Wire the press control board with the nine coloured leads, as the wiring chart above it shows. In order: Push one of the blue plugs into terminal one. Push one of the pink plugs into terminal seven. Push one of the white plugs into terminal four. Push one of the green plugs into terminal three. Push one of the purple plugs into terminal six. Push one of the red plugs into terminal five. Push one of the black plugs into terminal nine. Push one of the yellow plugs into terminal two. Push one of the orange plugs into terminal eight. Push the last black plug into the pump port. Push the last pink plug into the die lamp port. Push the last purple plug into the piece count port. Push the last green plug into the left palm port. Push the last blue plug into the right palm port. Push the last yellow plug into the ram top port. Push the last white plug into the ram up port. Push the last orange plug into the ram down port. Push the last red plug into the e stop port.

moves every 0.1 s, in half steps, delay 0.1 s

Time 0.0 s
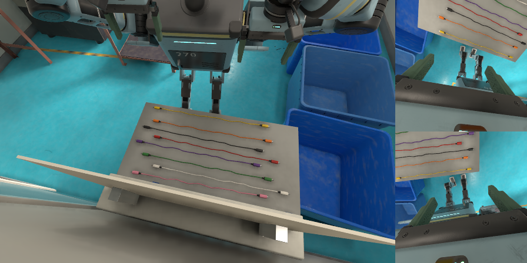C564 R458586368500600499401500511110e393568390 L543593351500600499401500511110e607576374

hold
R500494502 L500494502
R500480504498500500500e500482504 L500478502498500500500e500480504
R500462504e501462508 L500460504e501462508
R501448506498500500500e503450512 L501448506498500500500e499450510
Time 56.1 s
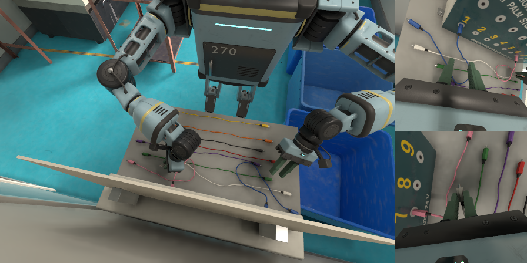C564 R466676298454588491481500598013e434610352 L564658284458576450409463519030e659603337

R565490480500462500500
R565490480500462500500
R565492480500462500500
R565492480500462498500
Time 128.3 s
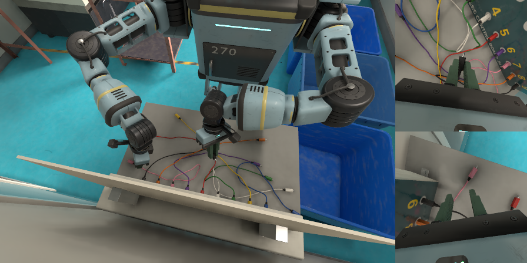C564 R437673301467593486470503595035e412598370 L508658302498591458414478455013e584592313

R474512512503536497500 L426472479494536510500
R474514512503536495500 L426472479494538510500
R474514510503536495500 L426472479494538510500
R474516510503538497500 L425472477494538510500
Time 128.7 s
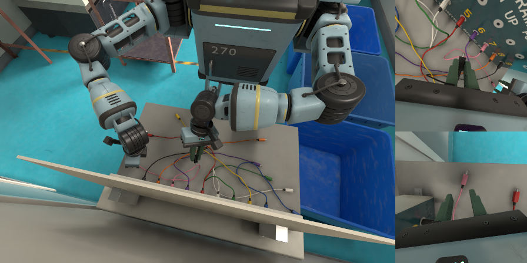C564 R431676304467594497497502600035e412600370 L492652297480588457406470482013e579590315

R478518511502534498500 L427478475496536509500
R477522509502526498500 L433492466496536509500
R477522507502516498500 L443506455493536508500
R485516505 L461518453495528505500
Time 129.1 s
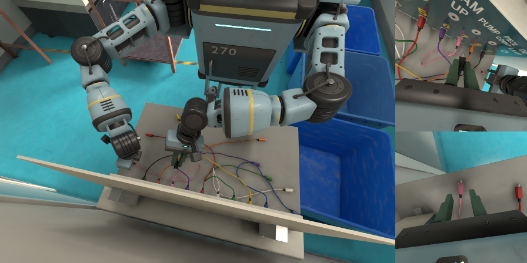C564 R425680306470595506520500598035e413602370 L476648290464585462407465509013e573591316

R494504501500502500500 L478522458497516505500
L492516475
L498506492498502502500
L500500500
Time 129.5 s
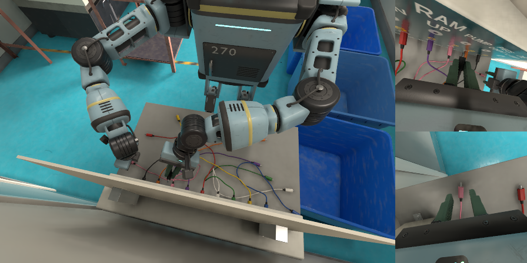C564 R424681306470595507522500598035e412603370 L472652283458583464409463520013e571596317

hold
hold
hold
R498510498500496500500 L500498492
R497522497500494500500 L498498482
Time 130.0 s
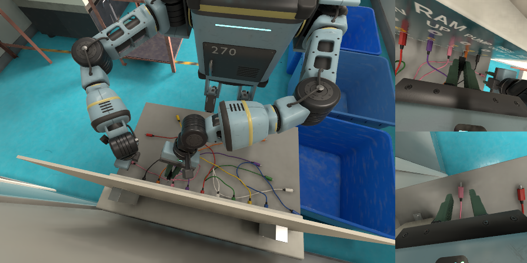C564 R424681306470595507522500598035e412603370 L472652283457583464410462520013e571596317

R498534498 L496498480
R498540500 L494500483498500500500
R498534500 L496500482
R500522500498500500465 L496500482
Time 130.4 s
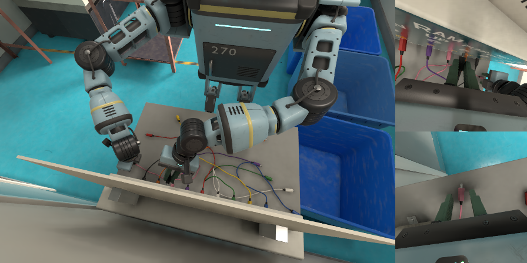C564 R423688306470595507519499598035e413606369 L472652279457583464410462520013e569597318

L496500482
L493500479
R500506498 L492498475
L492498473
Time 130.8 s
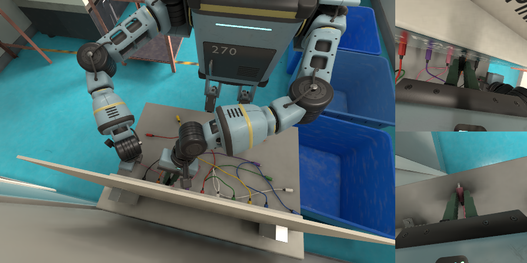C564 R424690306469595506519501598013e414608369 L471652277458583464409463520013e567598319

L495498477
L495498479
L498500490
L498500502
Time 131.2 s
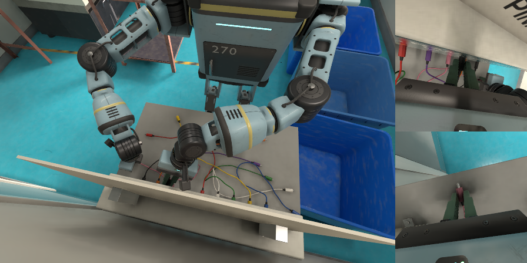C564 R424690306469595505519501598012e414608369 L471652276458584465409463520013e567598319

L499500504
hold
hold
L497500497
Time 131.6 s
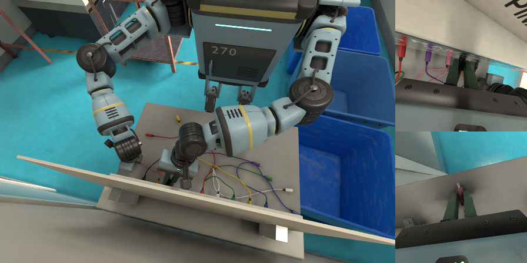C564 R424690306470595506519500598012e414607369 L471652276457583463410462520013e568598318

L496500491502500500517
L496500493500500500500
R498504498502498500500 L500496498
R498486500500492500500 L507482521
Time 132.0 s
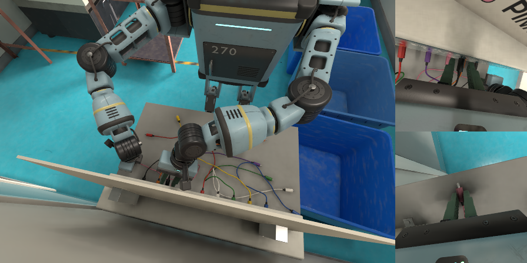C564 R424690306470595506519500598012e414608369 L471651276458583464409462520030e567598319

R500466502500486500500e488474511 L518460537502496498500
R503452503500474500500 L540452542503484495500
R501454504500466500500 L562460540505472493500
R501458504500464500500 L576480528506466490500
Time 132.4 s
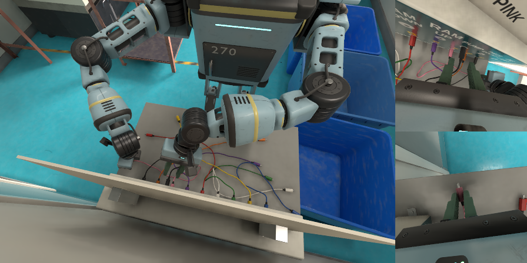C564 R424683306469595501504500600012e412603371 L477643283462584461407464512030e572591317

R500456502500462500500 L582494519506464489500
R502456502500462500500 L585508514506462489500
R502456502500462500500 L585518514506462489500
R504454501500462500500 L585526514506464489500
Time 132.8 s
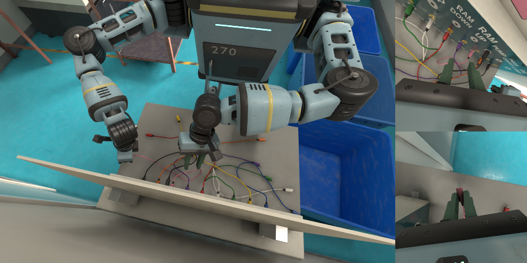C564 R424673307470595492476500597012e407598377 L494643288479588457406471485030e581585315

R506456501502464500500 L581534515506464490500
R510458498502464500500 L577540514506464490500
R513460493500462498500 L575544514506464489500e520506498
R520462489500462498500 L573542515506464489500
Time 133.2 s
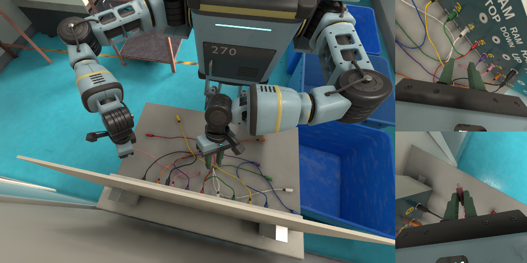C564 R426664306473595484450500587012e404594381 L512650291497590457411478459030e588586313

R526464488500462500500 L573542517506464490500
R531472485500464500500 L573546517506464490500
R535474480500464500500 L573544515506464490500
R536478478500462500500 L573540515506464490500
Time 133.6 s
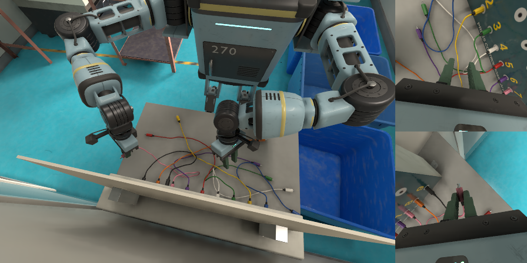C564 R432656303479595477428500569012e404591382 L527660294515592463424486436030e593589312

R538484477500462500500e509488484 L573542517506464489500
R538486477500462500500e509488484 L571542517506466489500
R538486475500462498500 L572544519506466490500
R537488471500464498500 L567544518504464491500
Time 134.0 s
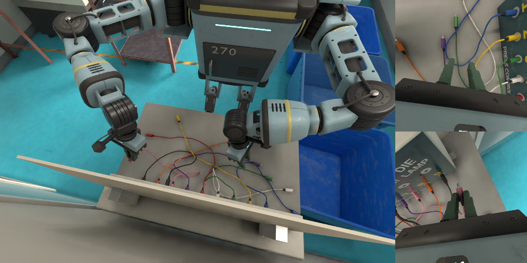C564 R440653299486595472411500545012e406589379 L543669298530591473443494418030e599594312

R534496468500464500500 L563548517504466491500
R521506465500472500500 L554546513505474493500
R509512465500484500500 L541538509503484495500
R504510479500492500500 L522520505
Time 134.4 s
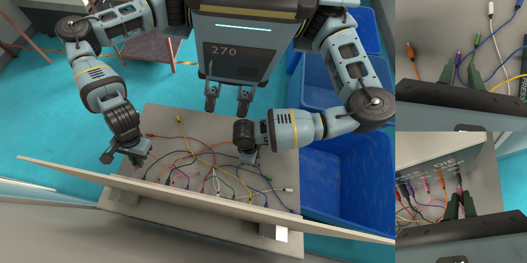C564 R446652292493595470403500524012e409589374 L556679301540590484463500407030e606600312

L507506503
L500500500500500500500
R500500502
R500500500 L500502500
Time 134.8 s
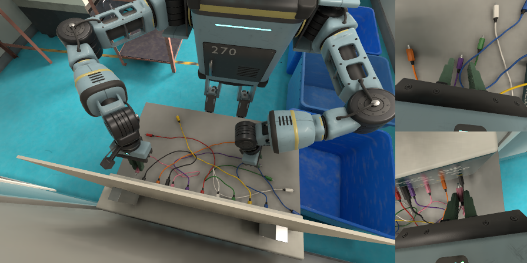C564 R446653290493595470402500521012e410590373 L558680302541590484464500407030e607602312

R496498493 L498510498500502500500
R493498487 L496520499500506500500
R495498485 L496532499
R496498482 L498538498
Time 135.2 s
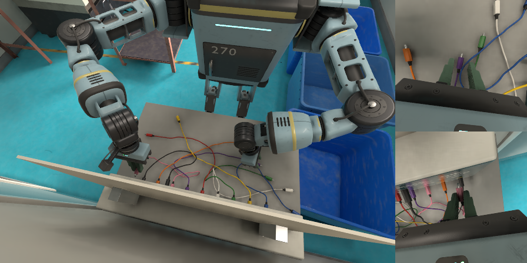C564 R445653288493595470402500521012e411590372 L557683302541590483462500408030e606603312

R496500482 L500532500
R496500482 L500522500500500500470
R496498482
R496498480
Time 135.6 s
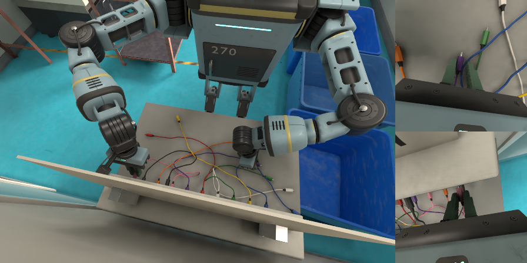C564 R445653285493595471402500521012e412590370 L557689301540590483462499408016e605607313

R495498477
R492498471
R492498473
R496498482
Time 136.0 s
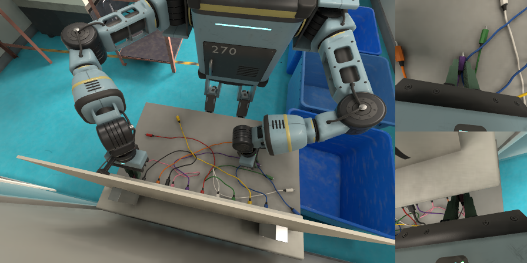C564 R444653283494596472402500521012e414590368 L557689302540590483462499408013e605607313

R498498492
R501500504
R501500506
hold
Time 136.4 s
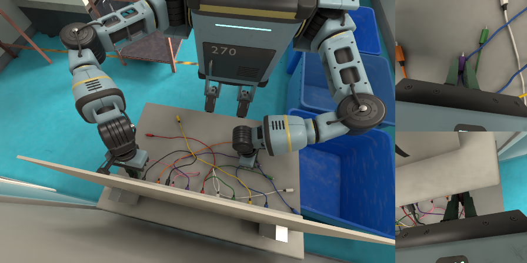C564 R444653283493595470402500521012e413590368 L557689302541590484462500408013e605607313

hold
R500498498
R498500492502500500518
R499500494
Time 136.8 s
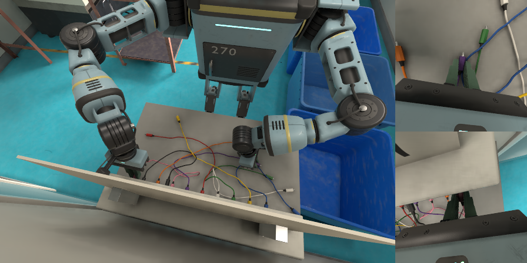C564 R444653283493595470402500521014e413591369 L557689302541590483462500408013e605607313

R500498502 L502502498
R503480522 L500480498500506502500
R503460540500502500500e480474531 L495452497497512505500
R489452552498514500500 L477430497496522509500
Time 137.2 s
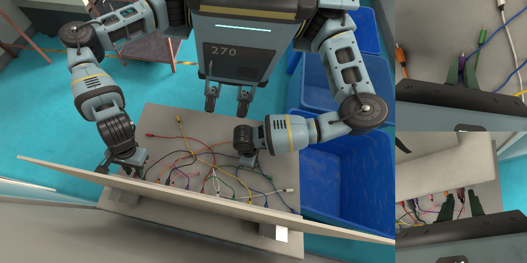C564 R444650285493595470402500522030e412590370 L557686301539590482459500409013e606606313

R472460557497528503500 L456426495494530511500
R456480553497534505500 L433440494494532511500
R448488544497534505500 L414452492494534511500
R444500543497534503500 L408466492494534511500e452476498
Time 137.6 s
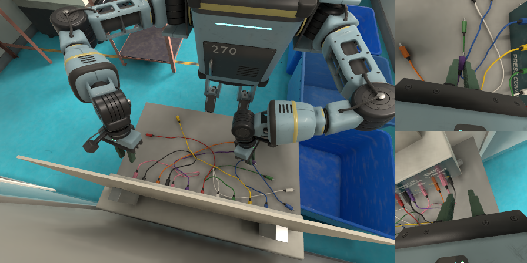C564 R437643297485594470409498541030e406585379 L546672300526592471441492420013e605597312

R442508541495534503500 L406470492493532514500
R443518541495536505500 L404472492493534514500
R447526540497536505500 L405472494493534514500
R449536538497534505500 L405472494493534514500
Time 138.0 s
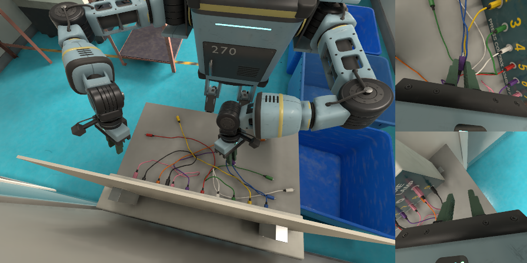C564 R425645306474592471423498563030e401587388 L525665298509592462423482438013e595593312

R450538535497534503500 L405470494495534513500
R452542535497534503500 L405472494495534513500
R452542535495536505500e492510520 L403472497493534514500
R453538537495534505500 L405472496493532514500
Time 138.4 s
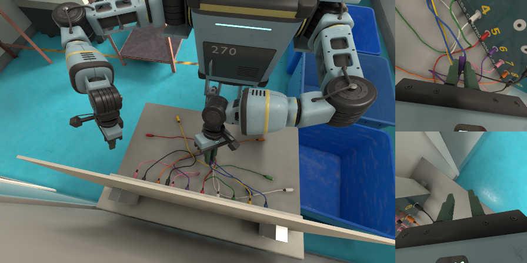C564 R414654313465591476442499581030e399590394 L504659297490590458413472460013e586591313

R451530537497532505500 L403468497493534514500
R453520537498524502500 L402466499495534515500
R460512531498516502500 L403470499495534513500
R477504517 L403472497493534514500
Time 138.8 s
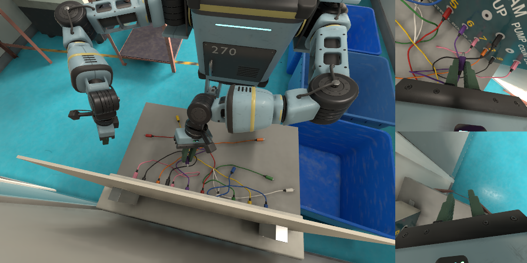C564 R404659321459589482460500592030e397593400 L484652296471586458409462484013e577591315

R495502505500502500500 L406476492493534514500
L411488477493534514500
L420504462495532513500
R500500498 L447518456496522511500
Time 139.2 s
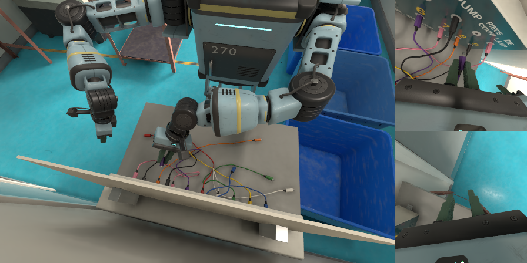C564 R402660323458589483462500592030e396593402 L463648293453581464412454510013e567594319

L475524460497514507500
L492516475
L500506490
hold
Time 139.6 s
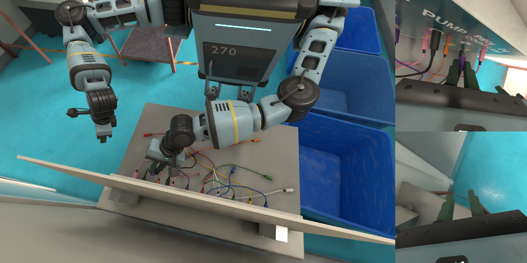C564 R402659322458589483462500592030e396593402 L458652286447578467415450519013e562600321

hold
hold
hold
hold
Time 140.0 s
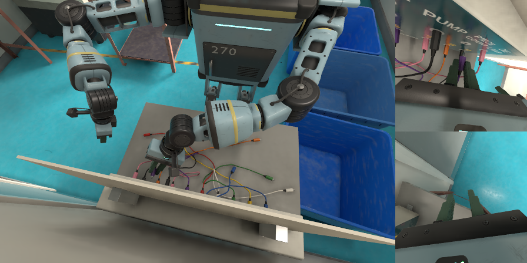C564 R402659322458589483462500592030e396593402 L458652286447578467415450519013e562600321

hold
L497500495496498501500
L495498489492498502500
L495498487
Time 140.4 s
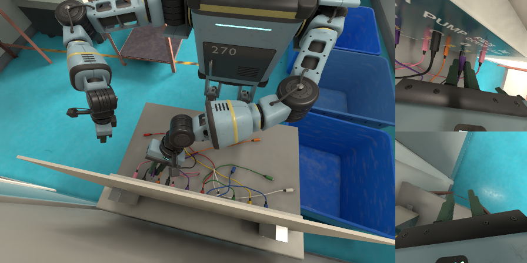C564 R402659322458589483462500592030e396593402 L458652286447577465415450519013e562600322

L495498487
L495500485
L496500482
L496500482
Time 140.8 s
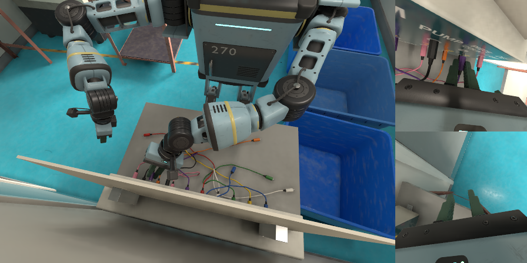C564 R402659322458589483462500592030e396593402 L457652282447577464415451519013e560600322

L494498483
L493498479498498502500
L492498475
hold
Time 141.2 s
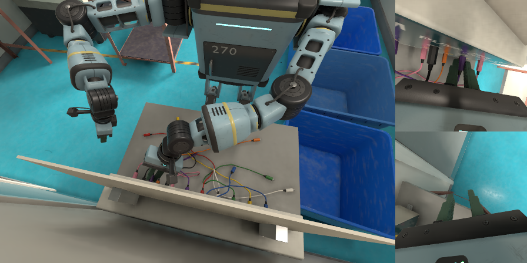C564 R403659323458589482462500592030e396593402 L457652280447577465415450518013e558601324

hold
L497498497
L499498506
L500498510
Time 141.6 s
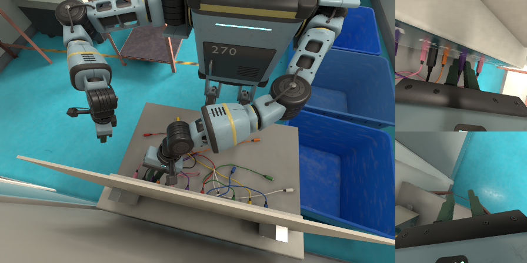C564 R402659322458589483462500592030e396593402 L457652280447577464415450518013e558601324

L500498510500502500500
hold
L500498508
hold
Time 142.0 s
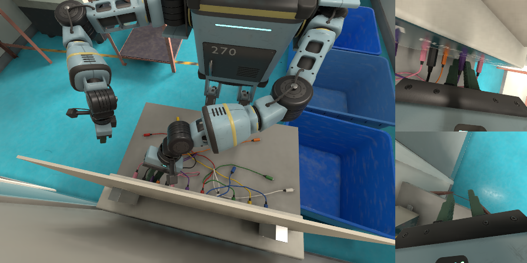C564 R402660322458589483462500592030e396593402 L457652280447576463415450519013e559601323

L499498506
L497498495
L494498483500500500517
L495500489
L498498502
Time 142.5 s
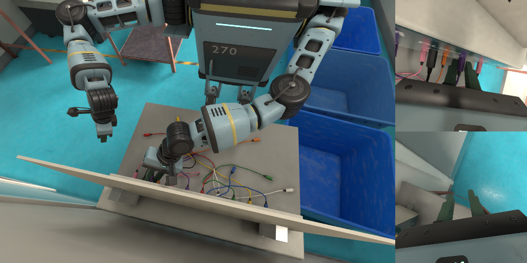C564 R403659323458589483462500592030e396593402 L456651278447577463415450519024e558601324

L509482531
L524458546500498498500
L548452549500488490500
L573460545502478481500
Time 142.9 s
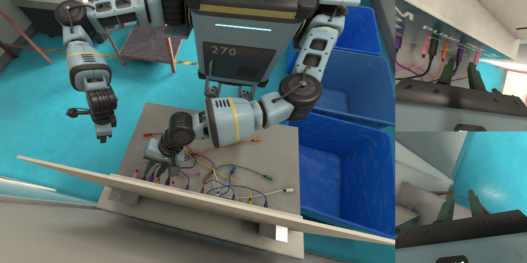C564 R402659322458589483462500592030e396593402 L460646285449577462414451517030e562597321

L592480535504472479500
L604498526503470477500e542454487
L607516522503470475500
L607524522503470475500
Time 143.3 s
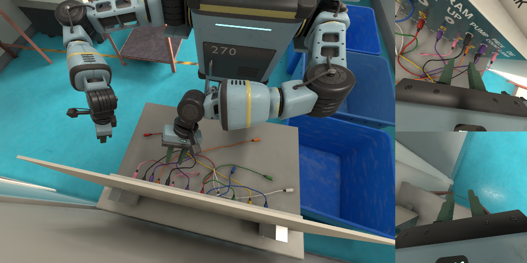C564 R402660322458589483462500592030e396593402 L479642293469584455406465498030e572586318

L606536524503470475500
L601540523503470475500
L601544523503470475500
L601544523503470475500
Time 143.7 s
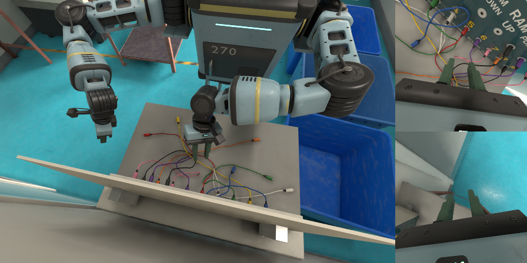C564 R402660322458589483462500592030e396593402 L502650298495588452404482477030e578583316

L602540525501470475500
L599532523501470477500
L582520521502478483500
L561510515502488489500
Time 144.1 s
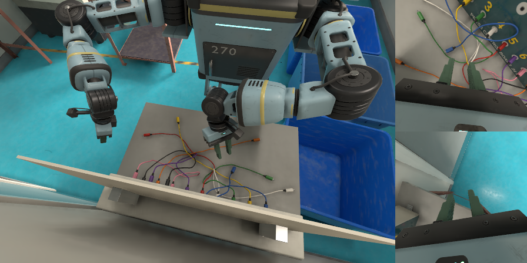C564 R402660322458589483462500592030e396593402 L523658303519587455410497457030e583584314

L533504509
hold
L500500500
hold
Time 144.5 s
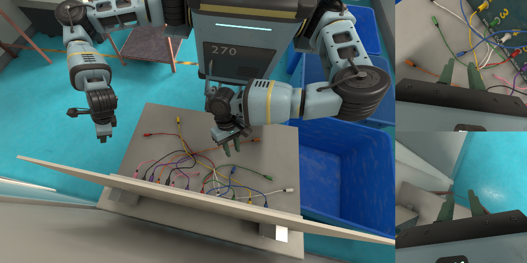C564 R402659322458589483462500592030e396593402 L529659304523587456411500454030e587584314

R502500502500502500505 L500500500500498500470
R516502509500508500500 L502504498500490502500
R532508517500518500500 L503510495500480502500
R546512523500528500500 L505514493503472503500
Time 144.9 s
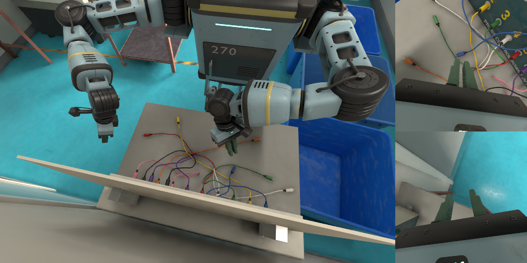C564 R404660324457589484466500594035e396593402 L529659304525587457414499449001e587584314

R553512527500534500500 L505516493503466503500
R555510529500538500500 L505516493501462506500
R555512529500538500500 L505516493501462506500
R558512530500538500500 L505518493501464504500
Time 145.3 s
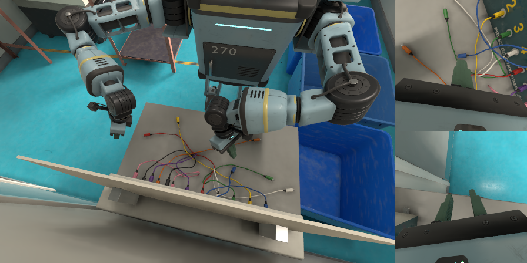C564 R416662330455589495491501600035e398594396 L530663302531589466430497429000e585588314

R557512528502536500500e514502462 L505516493501464504500
R555512529502536500500e516502462 L503516495501464506500
R557512528500538500500 L503516493501464506500
R558514530500538500500 L503516495501464506500
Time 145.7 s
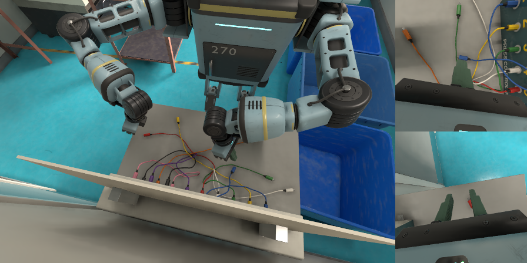C564 R428665336456589508519500598035e401595388 L531666301536590476452496412000e585593313

R558512530500538500500 L503516495501462506500
R557512528500538500500 L505516493501462506500
R557512528500536498500 L503516493503464505500
R559512528500536498500 L503516493503464503500
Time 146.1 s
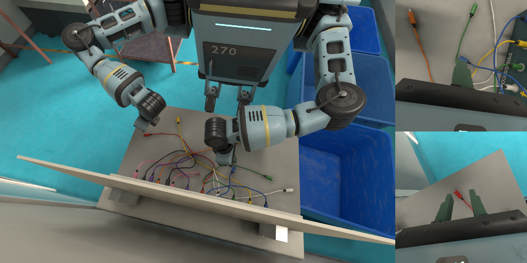C564 R441668343460589520546501589035e405598381 L532670300537592488479496402000e585597313

R557514528500538500500 L503516493501464504500
R557514528500538500500 L501516494501464506500
R559514528500538500500 L501516494501462506500
R559516526500536500500 L501516494501462506500
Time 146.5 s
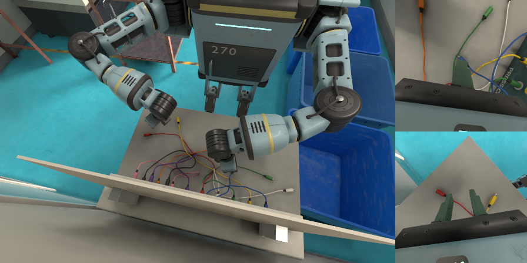C564 R454671349467590530569501573035e408602376 L532673298535594500507497400000e585601314

R559520526500536500500e518516478 L501516494501464506500
R557524526500538500500 L500516492501464504500
R553530525500536498500 L500518492501464504500
R543532519500526498500 L502520489501474504500
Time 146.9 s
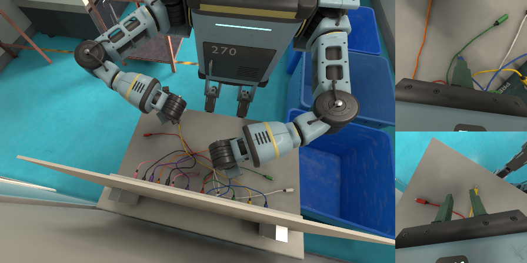C564 R466676355477590538586501551035e412607371 L532677297531595510534499406000e587605314

R534532515500518500500 L503524487501484504500
R520520508 L502516491
R507506503 L501506496
hold
